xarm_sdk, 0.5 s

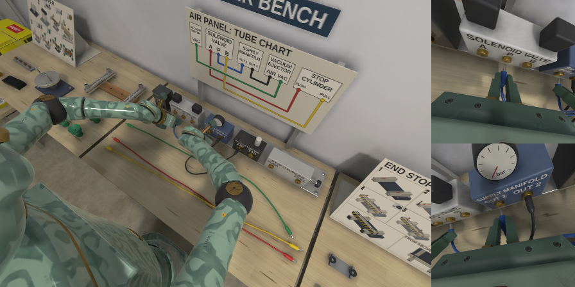R 601 68 57, 58 16 -80, 0 -98 -20, 12. L 598 221 56, 58 -11 -81, 0 -99 14, 12. Base. Camera 193 -231 811, 46 27 -85, 56 -83 4
right.set_servo_cartesian([601.2, 67.6, 56.7, -166.2, -34.9, -8.1])
right.set_gripper_position(92)
left.set_servo_cartesian([598.5, 220.8, 56.5, 170.2, -35.1, 5.6])
left.set_gripper_position(92)
base.move(0.0, 0.0, 0.0)

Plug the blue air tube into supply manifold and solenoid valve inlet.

right.set_servo_cartesian([613.4, 68.1, 56.5, -166.1, -34.9, -8.2])
right.set_gripper_position(0)
left.set_servo_cartesian([611.1, 220.3, 56.0, 170.2, -35.1, 4.9])
left.set_gripper_position(1)
base.move(-0.1, 0.0, 0.0)
